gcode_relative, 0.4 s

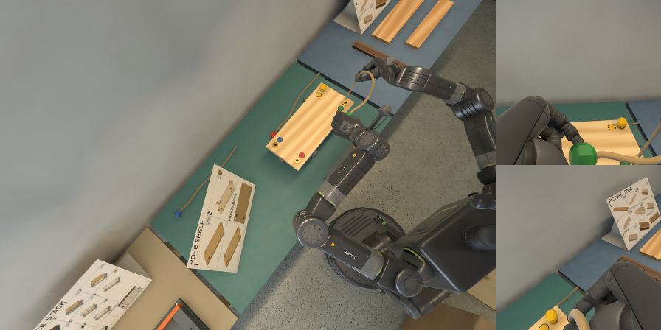R 635 -149 1242, 46 50 -74, 70 -72 -5, 0, tips 16 35 125, 17 51 125, 6 45 63, -10 43 56, -22 42 51. L 520 12 1272, 28 -58 -77, -91 -42 -1, 14, tips 15 -27 124, 15 -65 125, 7 -45 62, -10 -43 56, -22 -42 51. Base. Camera 274 475 2162, 33 -7 -94, -56 -82 -13

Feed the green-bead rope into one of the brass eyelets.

T1 G91 G1 X-5.5 Y-1.7 Z-7.8
T2 G91 G1 X-5.8 Y-1.1 Z-7.4 A0.0 B0.0 C0.0 S0.5
